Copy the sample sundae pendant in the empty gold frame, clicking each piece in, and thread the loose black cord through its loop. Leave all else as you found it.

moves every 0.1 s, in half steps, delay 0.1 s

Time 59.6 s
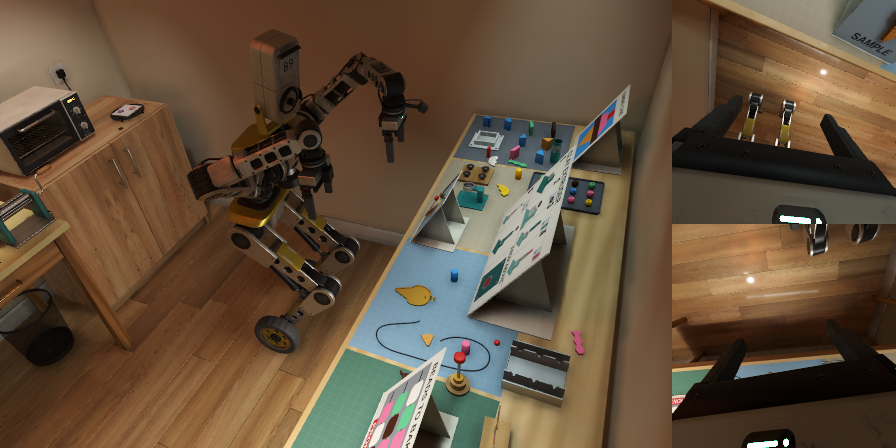C539 R465703519500600500536500593110e397669511 L523706582500600500465500406110e502665649

hold
R500498500 L500498500
R500490500e500490500 L500490500e500490500
R500480500e500480500 L500480500e500480500
R500472500e500470500 L500472500e500470500
R500464500e500464500 L500464500e500464500
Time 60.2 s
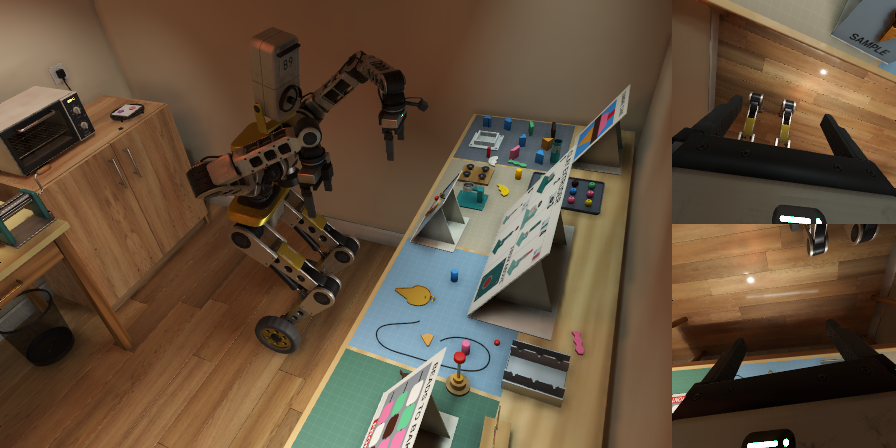C539 R465701519500600500536500593110e397667511 L523703582500600500465500406110e502663649

R500456500e501458502 L500456500e499460498
R500450500e501456502 L500450500e498458497
R500452500e501456502 L500452500e499458498
R500456500e501458502 L500456500e499458498
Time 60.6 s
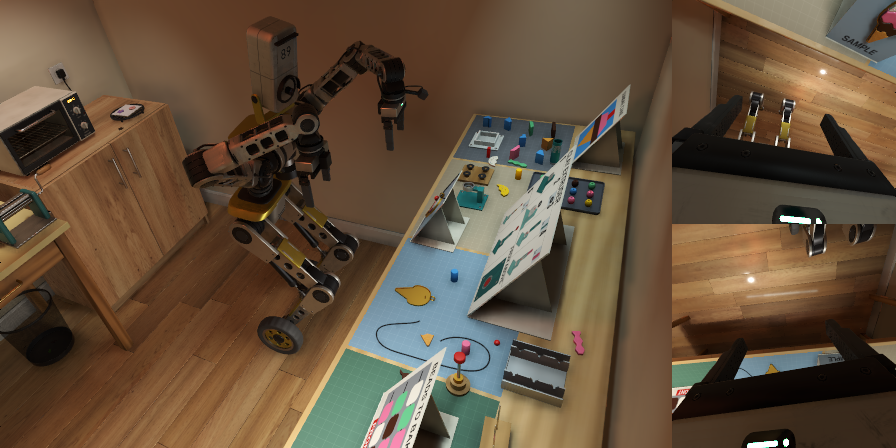C539 R465691519500600500536500593110e397658511 L523694582500600500465500406110e502654649

R500462500e500460500 L500462500e500460500
R500464500e500460500 L500462500e501460502
R500460500e500460500 L500460500e501460502
R500458500e500460500 L500460500e500460500
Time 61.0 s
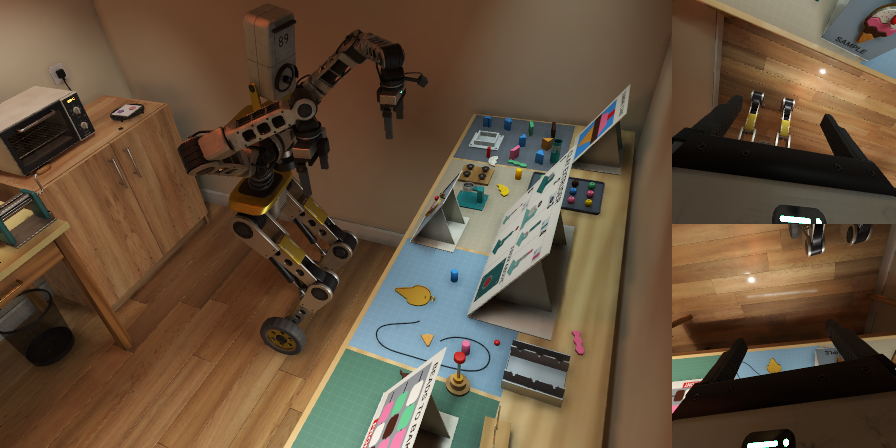C539 R465682519500600500536500593110e397649511 L523684582500600500465500406110e502645649

R500460500e500460500 L500462500e500460500
R500464500e500462500 L500462500e500460500
R500462500e500460500 L500460500e500462500
R500460500e500462500 L500462500e500462500
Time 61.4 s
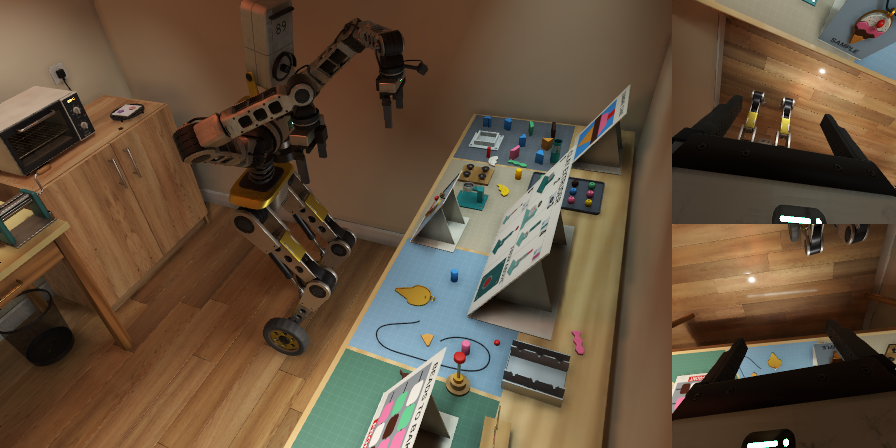C539 R465673519500600500536500593110e397640511 L523676582500600500465500406110e502636649

R500462500e500462500 L500464500e500462500
R500462500e500462500 L500462500e500462500
R500462500e500462500 L500462500e500462500
R500462500e500462500 L500462500e500462500
